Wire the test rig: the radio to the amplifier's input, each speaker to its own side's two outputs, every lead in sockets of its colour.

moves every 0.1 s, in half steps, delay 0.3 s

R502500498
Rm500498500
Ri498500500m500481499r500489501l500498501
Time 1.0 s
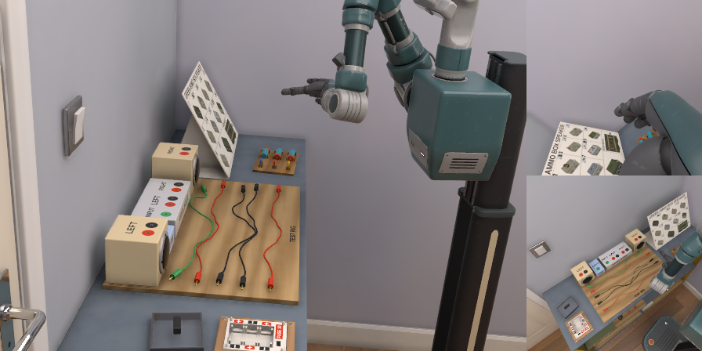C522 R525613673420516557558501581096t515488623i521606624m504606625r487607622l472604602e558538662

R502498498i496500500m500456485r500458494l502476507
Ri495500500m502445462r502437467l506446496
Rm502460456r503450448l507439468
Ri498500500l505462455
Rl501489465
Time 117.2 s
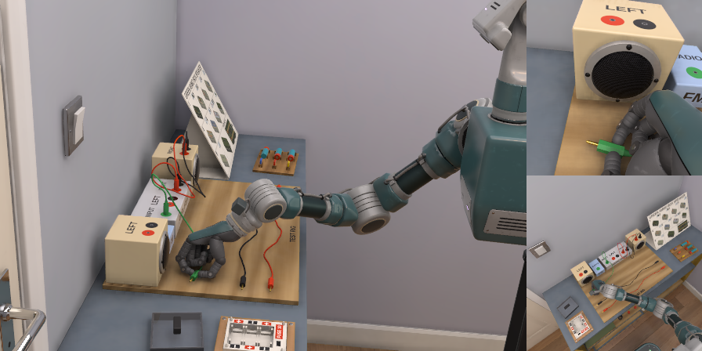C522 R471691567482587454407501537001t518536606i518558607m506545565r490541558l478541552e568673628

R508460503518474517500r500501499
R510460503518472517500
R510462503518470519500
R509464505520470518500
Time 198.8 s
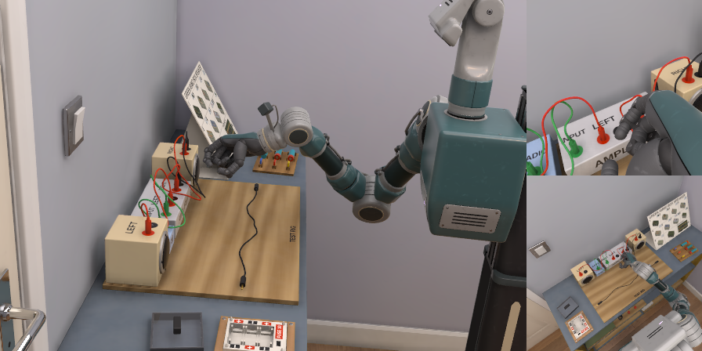C522 R477653624445569453430493571013t517527607i517567608m507543574r490541566l478539559e576678655

R542514390509468491500
R536522390509470491500
R533530393509470491500
R527542395509470491500
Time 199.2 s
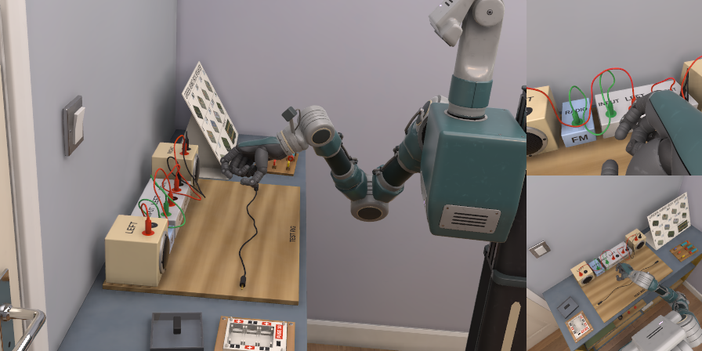C522 R489652605460576448417494555013t517527607i517567608m507543574r490541566l478539559e574677654

R521552402509470491500e487510469
R516564412509470491500e498510478
R514572428509472493500e507510487
R509572449509474493500e514510495
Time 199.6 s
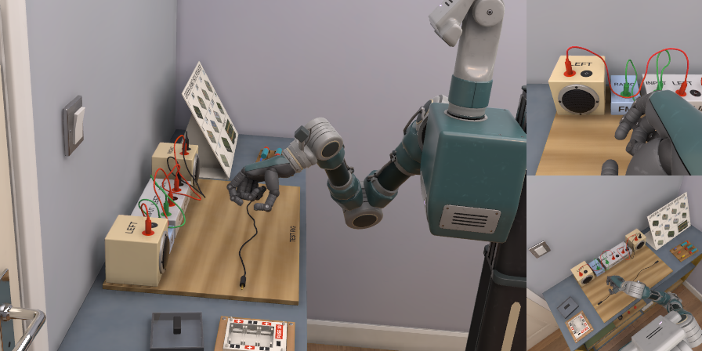C522 R497660580478582447406496533013t517527607i517567608m507543574r490541566l479539559e567680645

R505562465507478493500e514506501
R502544480504486496500e510502505
R503526490502492498500e509502505
hold
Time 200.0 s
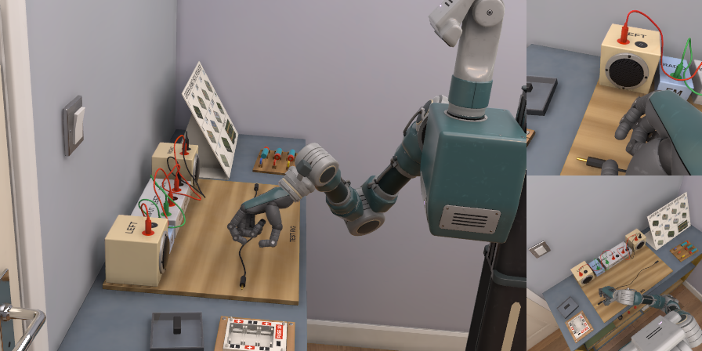C522 R499673568491586449401499516013t517527607i517567608m507543574r490541566l479539559e568682643

R502502498
hold
hold
R494510497
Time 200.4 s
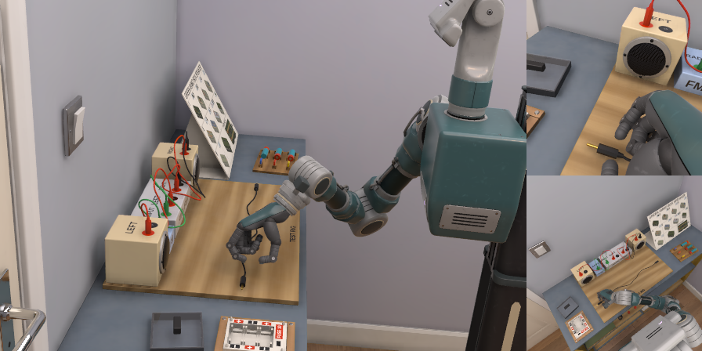C522 R500679565497587450400501508013t517527607i517567608m507543574r490541566l479539559e570682643

R488522497500498500500
R482536496500496500500
R480544496500496500500
R486542495
R496532496
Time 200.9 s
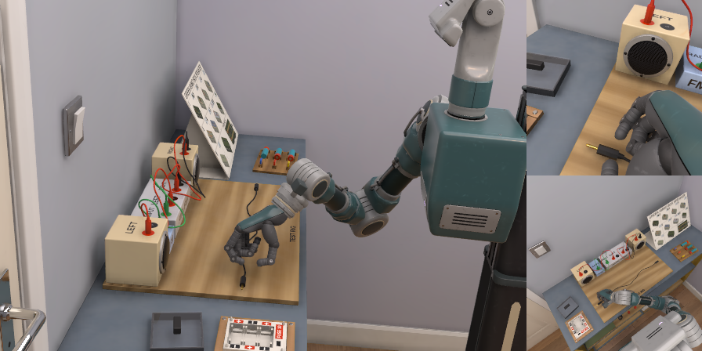C522 R498682565497587450400501508013t517527607i517567608m507543574r490541566l479539559e570682643

R502522498
R502514498
hold
R500504498
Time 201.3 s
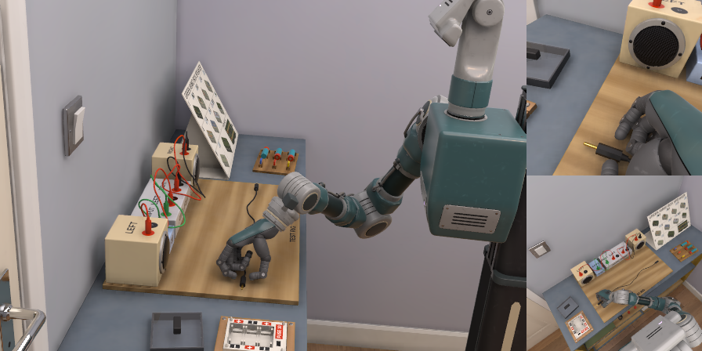C522 R495690564498587450400502506013t517527607i517567608m507543574r490541566l479539559e572683643

hold
Rt499500500
Rt499503500i500497500
R500502498t500505500i501495500
R502500498
Ri501495500
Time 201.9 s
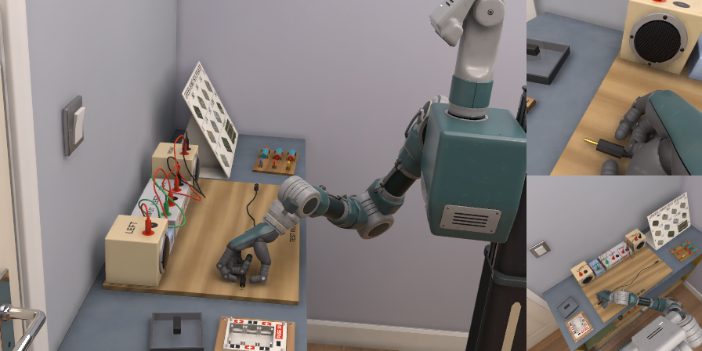C522 R496691564498587450400501506013t518527606i517567607m507543574r490541566l479539559e573684643

Ri500495500
Rt499502500i500495500
Rt499503500i500495500
Rt500503500i501495500
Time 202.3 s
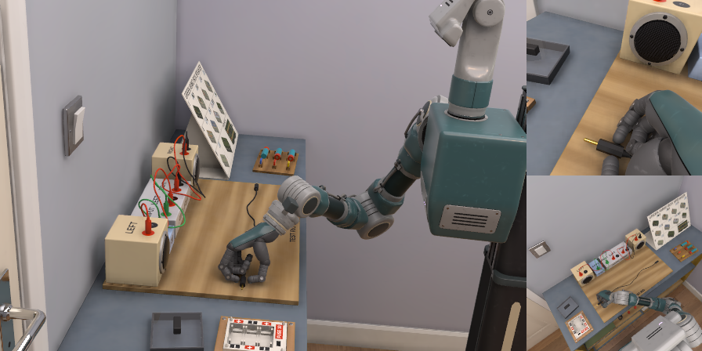C522 R496691564498587450400502506006t518531606i518561608m507543574r490541566l479539559e573684643

Rt500499500i500499500
Rt500502498i501498498m500500499r500500499l500500499
R500500498t500505497i501496497m500500497r500500497l501500497
Rt500505498
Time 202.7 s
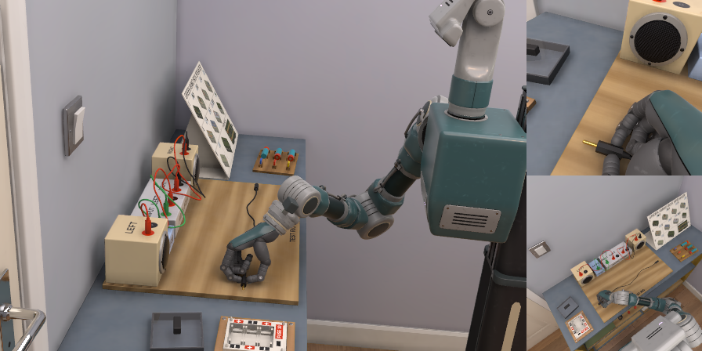C522 R496691564498587450400501507002t518533607i519556608m507543574r490541566l479539559e573684643

R502494498i500495498m500500497r500500497l501501497
R502488498500498502500t500504499m500500497r500500497l501500498
R500478498502494504500m500500497l500500498
R500468500505490508500m500500497r500500497l500500498
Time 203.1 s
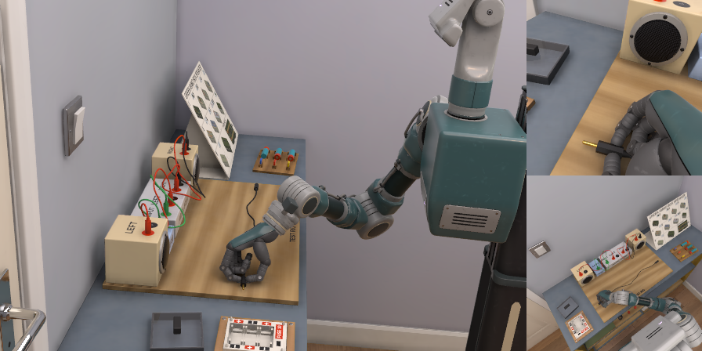C522 R495691564498587450400502507001t518534606i519556607m507543571r490541563l479539557e573684643

R498458498509484513500
R498452498512478519500m500500497r500501497l500501498
R496448498514474523500
R494448499514472523500t501504498m500500497r499501498l500501498
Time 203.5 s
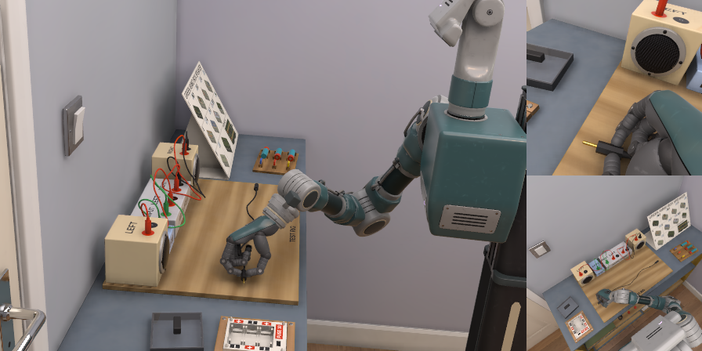C522 R495686565497588452400498501001t518534606i519556608m507543568r491540560l479540554e571682644

R490448499516470523500
R488450499516470525500
R486450501514470525500m500501499r500501499l500501499
R484452501514470523500
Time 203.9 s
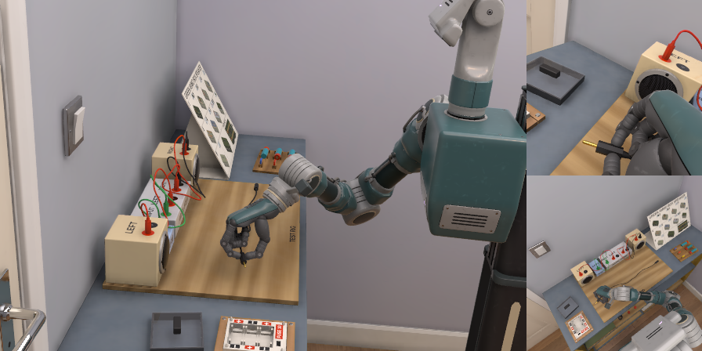C522 R493676565491591460403483482001t518534606i519556608m507543564r490541557l479541552e565677648

R480454502516470523500
R478456502516470525500
R476456504516470525500
R474458504514470525500
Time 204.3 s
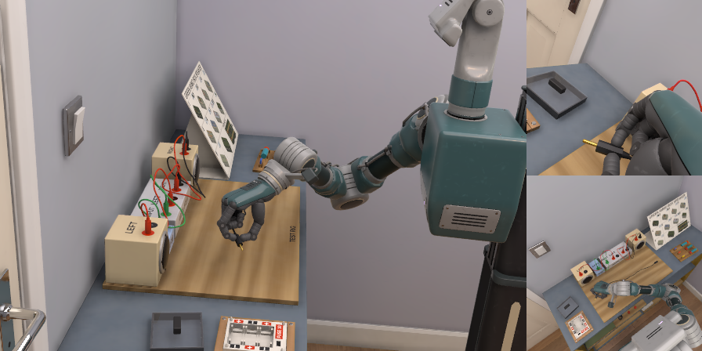C522 R490666566483593467414470460001t518534606i519556608m507544563r490542556l478542551e559670653

R472460502514470525500
R468462505514470523500
R466462505516470523500
R466466505516470525500
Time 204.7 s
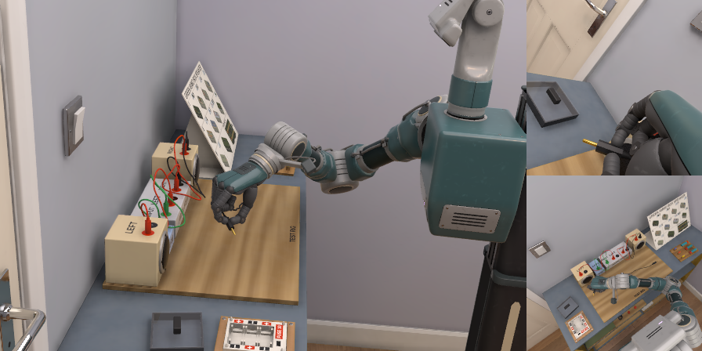C522 R484657567473592472431461439002t518534606i519556608m507544563r490542556l478542551e553662657

R464470503516470525500m500501500r500501500
R462472505514470525500t500505497i501495497
R460474506514470525500t500504498
R458478506516470525500t500505497i501494497
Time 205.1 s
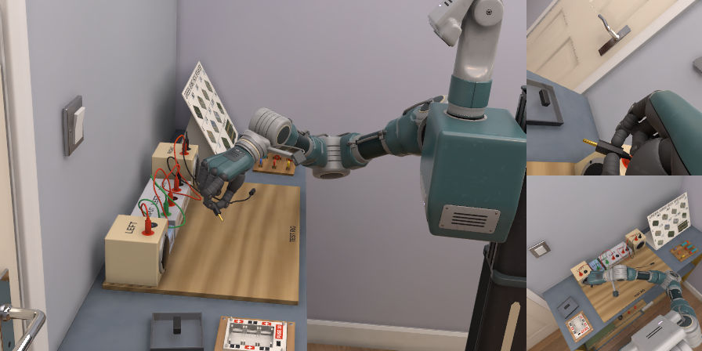C522 R476650569463589476452459422002t518534606i519556608m507544563r490542556l478542551e548653660

R458480504516470525500t500504498i501495498
R456484504516470525500
R454488504516470525500i501495497
R454492504516468525500
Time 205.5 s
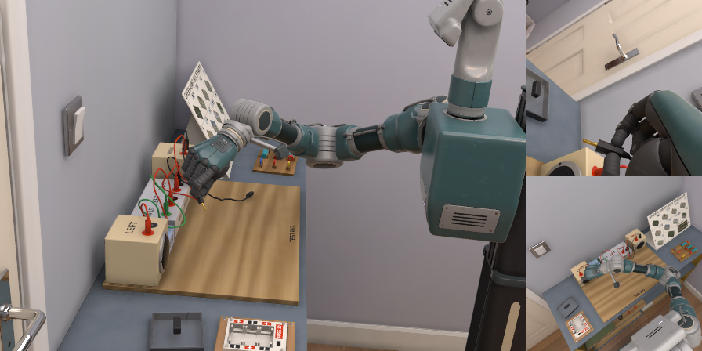C522 R467644570452585476477462410002t518534606i519556608m507545563r490543556l478542551e543647660

R454496504516468525500
R454502504516470525500
R454510504516470525500
R458518504516470525500
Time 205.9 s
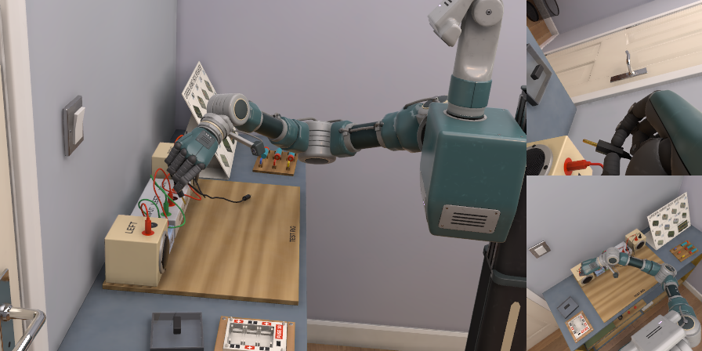C522 R457642571443578473503470405002t518534606i519556608m507545563r490543556l478542551e538643657

R462526501516470525500
R468532501516472523500
R476536498514474521500
R484534497512480517500
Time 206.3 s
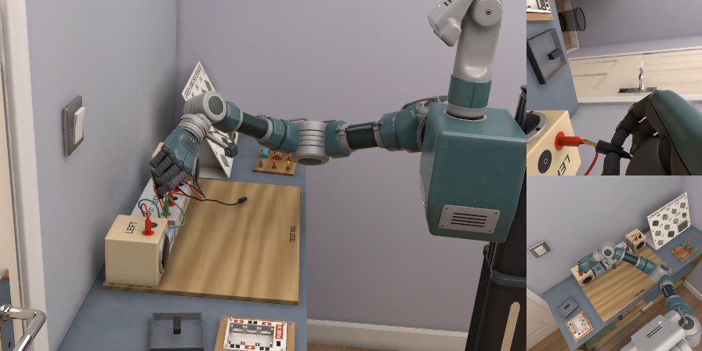C522 R447645572436571469527483405002t518534606i519556608m507545563r490543556l478542551e533641651

R492526499507488511500
R498514498505494506500
R502506498
hold
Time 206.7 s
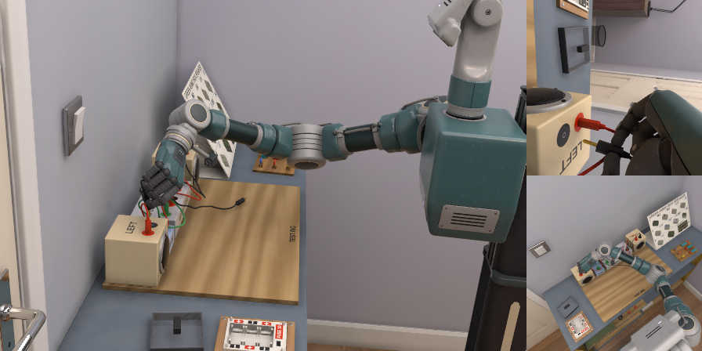C522 R442652572433565464544496410002t518534606i519556608m507545563r490543556l478542551e531642646

hold
hold
R506504499498502504500
R512508501495504509500
R514508503493504509500
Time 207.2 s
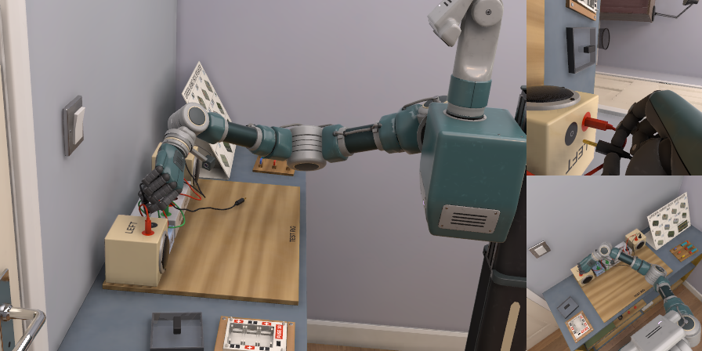C522 R442653572432564464545498411002t518534606i519556608m507545563r490543556l478542551e531643646

R512506501495504507500
R506506497
R502506496
R500506498
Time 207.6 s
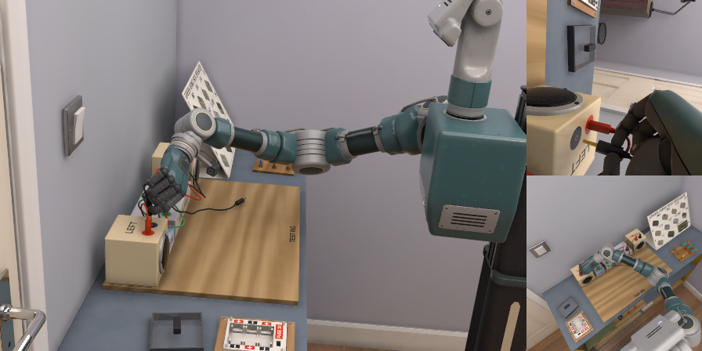C522 R444654573428559463543496410002t518534606i519556608m507545563r490543556l478542551e534646648

R502506498
R502506498
R502506498500500502500
R502506498496502504500
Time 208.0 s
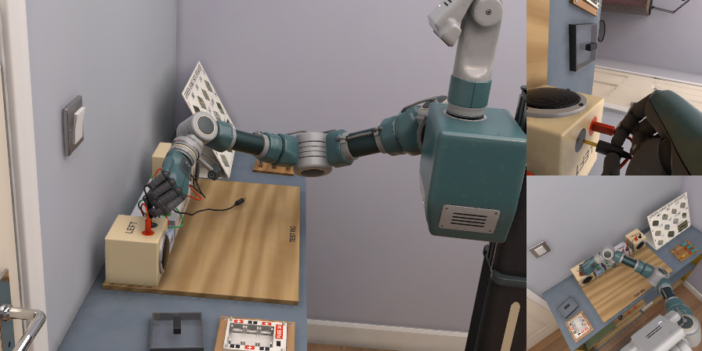C522 R444656573428559464543496410002t518534606i519556608m507545563r490543556l478542551e535648648

R506504497495506509500
R508502501491508515500
R510502501487510517500
hold
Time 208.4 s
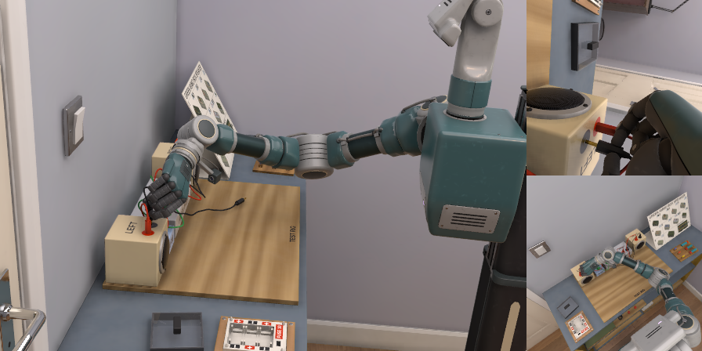C522 R444657573426557463542496409002t518534606i519556608m507545563r490543556l478542551e536649648

R504502498496502504500i501494497
Ri501495497
hold
Rt501506497i502493496
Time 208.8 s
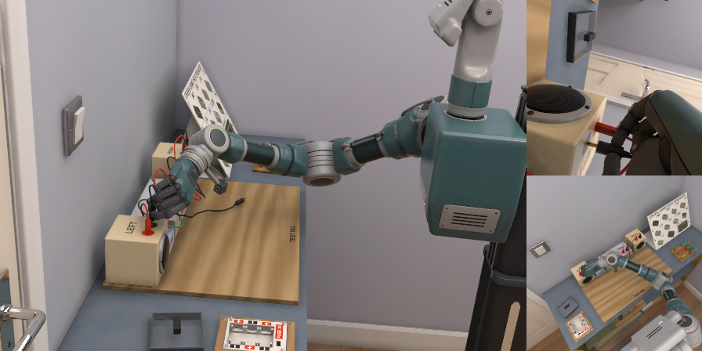C522 R445657574420548465537493407002t518534606i519556608m507545563r490543556l478542551e541654651

R502504498t501508496i502491495
R502508498t501510496i502490494
R502512498t501511494i501487492
R500514500t501509496i501489494
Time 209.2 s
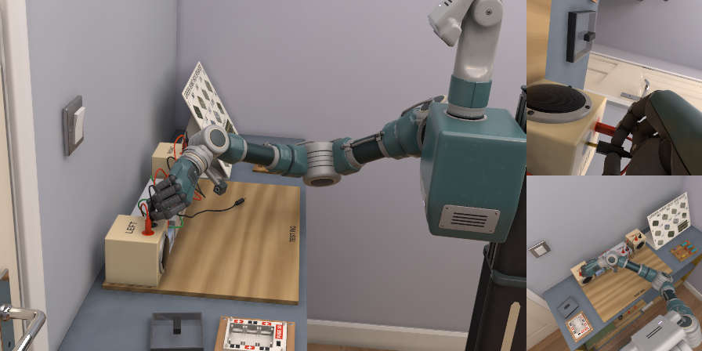C522 R445657574420548464537493407001t518534606i519556608m507545563r490543556l478542551e541655651

R500506498t501503499i499496498
R500498498t501499500i498500500
R500492498t501498500i499501500
R502488498t501497500i500502499
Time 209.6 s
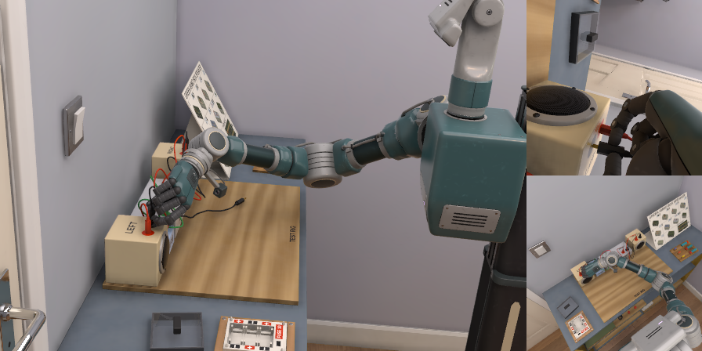C522 R445659574420547464537493407001t517535606i522556608m507545563r490543556l478542551e541655650

R502478498t500497500i499503499
R500468498t500502500i499498499m499498511r500497510l501497509
R498470498t500507498i499493498m499498509r500497508l501497507
R500480496t501511495i501489495m500499504r500499504l501499503
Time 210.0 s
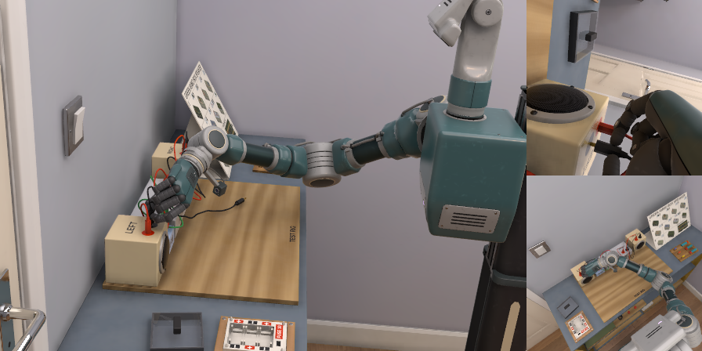C522 R444657574420548464537493407005t518532606i520558608m507545563r490543556l478542551e541655650

Rt500502501i500498501m500500503r500500503l500500503
Ri499503502
R502500498t500504498i501495498m500500502r500500501l500500501
R502504498t501513492i503486491m500500498r500500497l500500498
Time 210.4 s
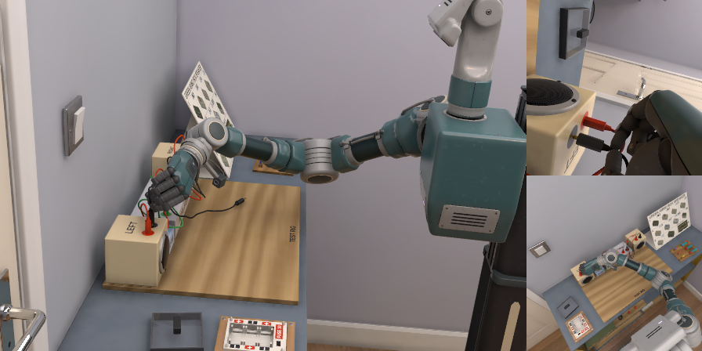C522 R444653574420548464537493407000t518537604i519553606m506543571r490541563l479539557e539653651

R502508498t502519487i504481487m500500497l501500497
R502512500t501516490i503484489m500500497r500500497
R502518500t502518488i504483488m500500497r500500497l501501498
R504526500t502519488i504482488m500500497l500500498
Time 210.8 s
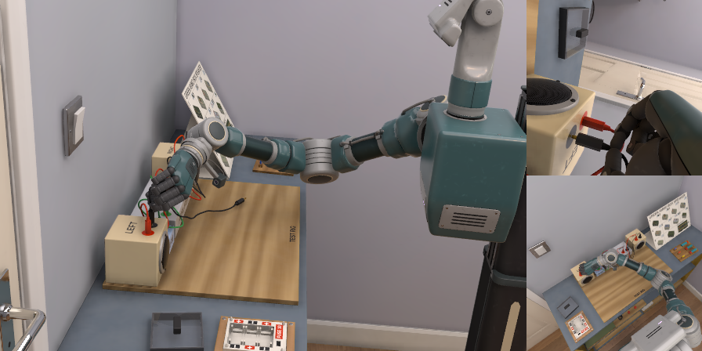C522 R444653574420547464537493407000t519539605i519552606m506543572r490540564l479539558e539653650

R504532498m500500497r500500497l500500498e508508503
R504532498i504482487m500500497l500500498
R504542500t502520487m500500497r500501497l500501498
R506548499m500500497l500501498
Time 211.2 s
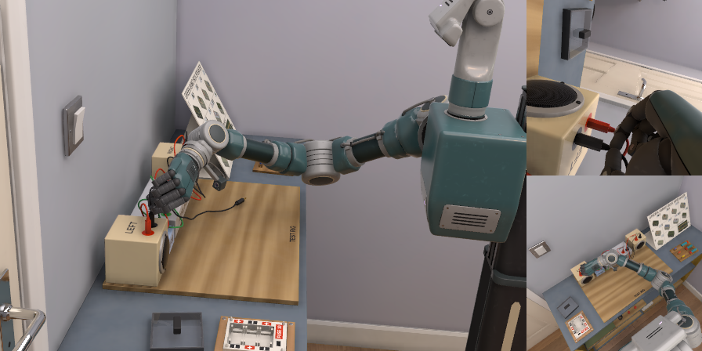C522 R444654574419547464537493407000t519539605i519551607m506543568r490540560l479539555e540654650

R506550497m500501498l500501498
Rr499501499
Rm500501499l500501499
Rm500501499r499501499
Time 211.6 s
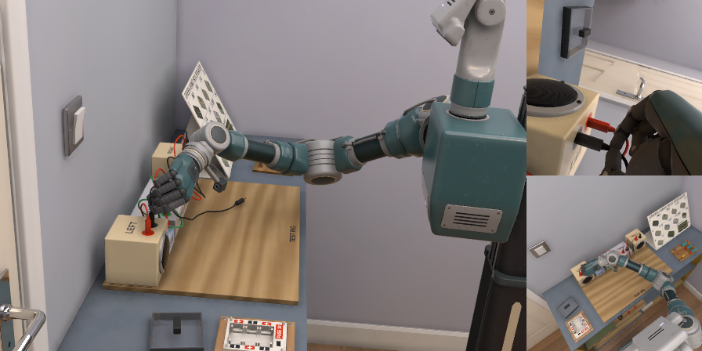C522 R444654574418545464537493407000t519539605i519551607m506543564r491541557l479540552e541654651

R504546498r500501499
R502528496
R500508496
R500496496t501513493i503489492m500500502r500500502l500499501
R500486496t500500498i500503498m500500505r500499503l500499503
R502484496t499490501i498514501m500498508r500498508l501498507
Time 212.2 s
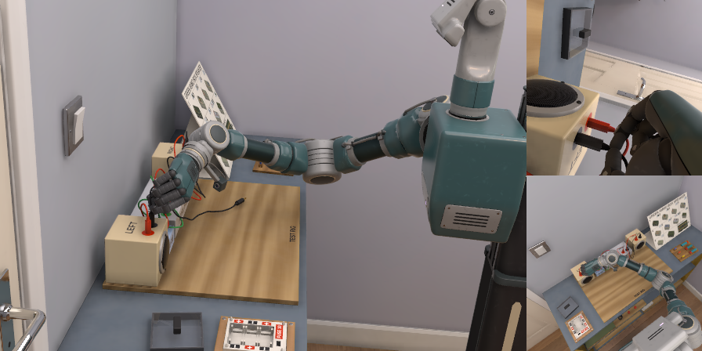C522 R444654574419547464537493407000t519539605i519551607m506545563r490542556l478542551e540653651

R506482497t499488502i498516501m500499509r500499505
R510488499500502502500t498487502
R514492503t498491500i499504500m500500502r500500502l500500502
R525490508500506500500m500500501r500500502
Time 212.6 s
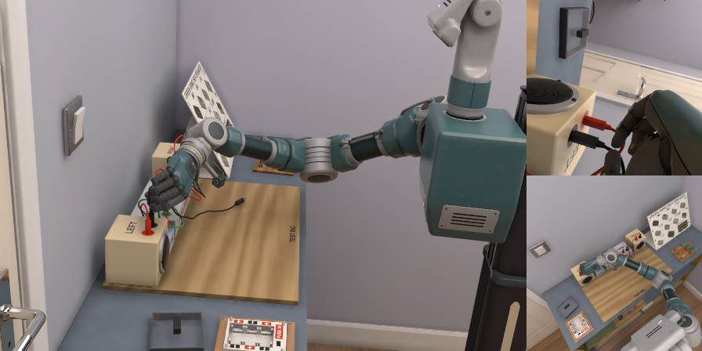C522 R444652574420548464537493407002t519534606i518559607m507543569r490541562l479540556e539652651

R535484513498512498500i500499500r500500502
R546480516498524496500t499500500r500500502
R554478517498532496500t500503500
R560476519496536496500t501504500
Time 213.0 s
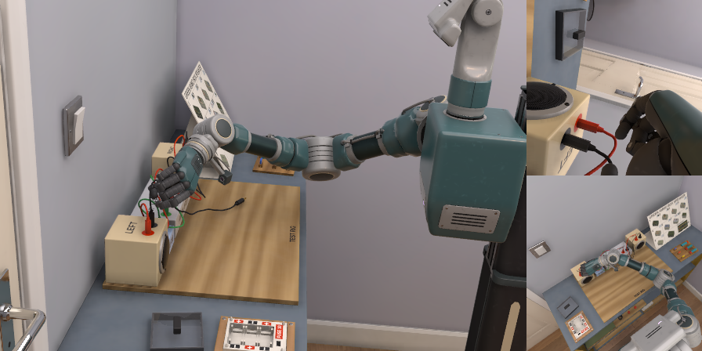C522 R447650575418547467534493406017t517523606i517567608m507543573r490541565l478539559e541652653

R560476519496538496500
R558480523494540497500
R555480527494540497500t500501500
R551486534496540496500
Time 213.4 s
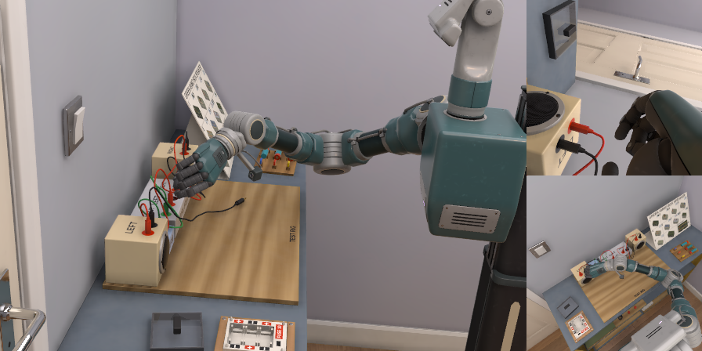C522 R458646580414549484513490401014t517526606i517567608m507543574r490541566l478539559e549652662

R548488538496542496500
R546492542494542497500
R544494544494540497500
R538500547496540496500
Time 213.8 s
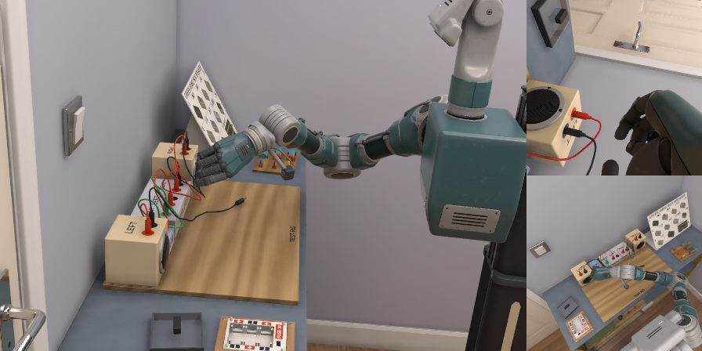C522 R469642587415552507485487402013t517527606i517567608m507543574r490541566l478539559e555655665

R535502549496542496500
R533506551496542496500
R529506552496540496500
R525510554497540494500
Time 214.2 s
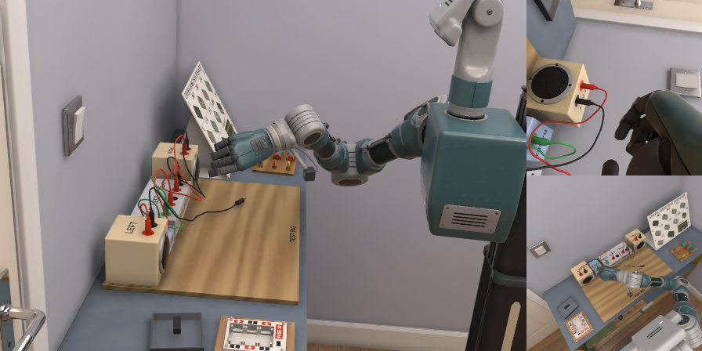C522 R477642598421555528457484411013t517527606i517567608m507543574r490541566l478539559e561660666

R523512554497540494500
R519514557496540496500
R517514557496540496500
R515516557496540496500
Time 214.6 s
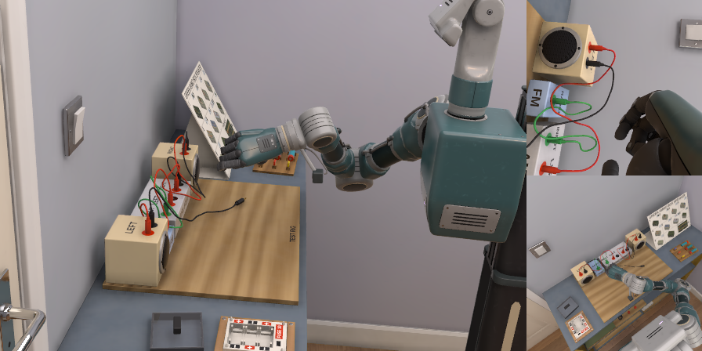C522 R483644610434559547433484427013t517527606i517567608m507543574r490541566l478539559e564663665

R513518555496540496500
R511520557495540494500
R509520557497540494500
R507520558498540496500
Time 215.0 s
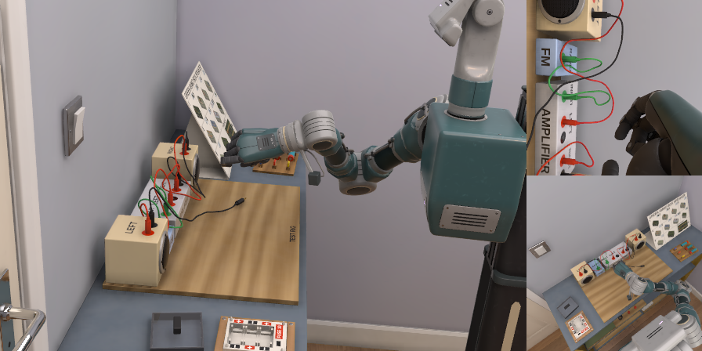C522 R487648623451562561415484449013t517527606i517567608m507543574r490541566l478539559e566665664

R507522558496540496500
R505524558496540496500
R505528558496540496500
R503530556498540496500
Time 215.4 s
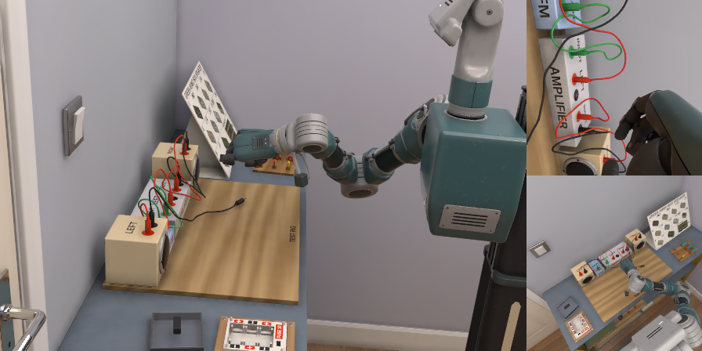C522 R489653636472566570404486476013t517527606i517567608m507543574r490541566l478539559e567667663

R503532554496540496500
R500536550496540496500
R500540548496540496500
R498544544498540496500
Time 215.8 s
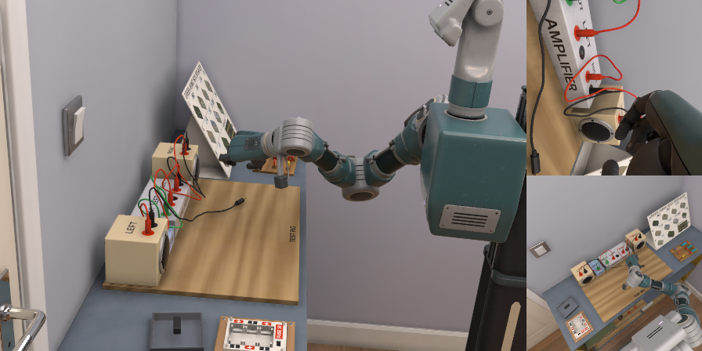C522 R491659649495569573401488504013t517527606i517567608m507543574r490541566l478539559e568668662

R497548538498538496500
R499548530496536496500e491506485
R500544520496530496500
R499532512498522498500
